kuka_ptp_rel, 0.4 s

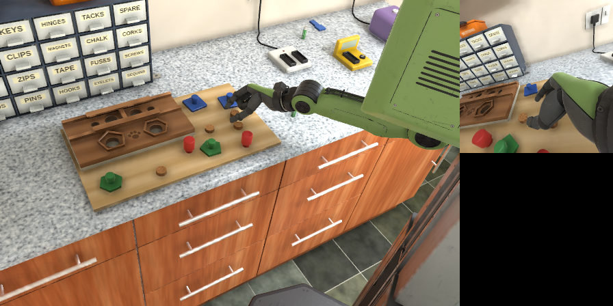R joints -19 9 106 -28 73, 459 -187 985, 57 51 -64, 67 -74 0, 25, tips 15 19 125, 15 74 126, 6 44 74, -10 40 66. Torso joints 927. Base. Camera 95 618 1722, 28 -64 -71, -88 -47 8

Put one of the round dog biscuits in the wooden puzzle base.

PTP_REL {A1 5.88, A2 -5.01, A3 -10.27, A4 4.60, A5 -5.24}
GRIP(24.6)
